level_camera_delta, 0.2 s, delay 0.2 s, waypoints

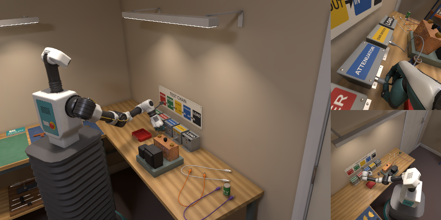R -81 955 1736, 17 94 29, 43 19 -88, 0, tips 17 38 106, 19 53 108, 7 45 63, -10 43 56, -22 42 51. Base. Camera 997, -3 41 91, 100 6 0

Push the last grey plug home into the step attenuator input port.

R505497501501497499501t503513492i503486491m500500500r500500500l501499501 B500500500
